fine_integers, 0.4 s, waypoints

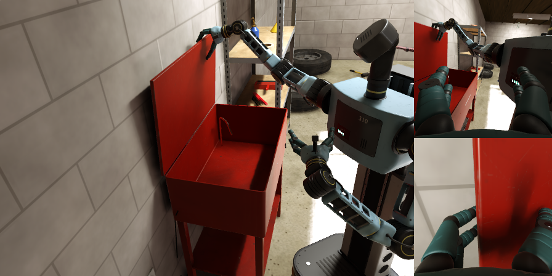R 353 -841 1296, 72 -63 -30, -22 19 -96, 81, tips 18 -6 130, 19 92 115, -19 92 115, -19 -5 129. L 283 -24 1133, -53 -84 10, -84 54 9, 112, tips 19 66 131, 19 -66 131, -19 -66 131, -19 66 131. Camera 899 686 1707, -28 -80 -52, -92 38 -9
35288,-84134,129635,-9113,19985,-14744,8126,1845,-556,12994,1857,9191,11509,-1857,9154,11509,-1857,-484,12922,28331,-2444,113265,7887,-12897,7499,11170,1858,6612,13103,1857,-6616,13100,-1857,-6616,13100,-1857,6615,13100

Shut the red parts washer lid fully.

35240,-84087,129360,-9132,19988,-14733,8128,1843,-522,12953,1857,9168,11480,-1857,9185,11478,-1857,-544,12921,28358,-2404,113258,7881,-12898,7502,11170,1858,6612,13103,1857,-6616,13100,-1857,-6616,13100,-1857,6616,13100
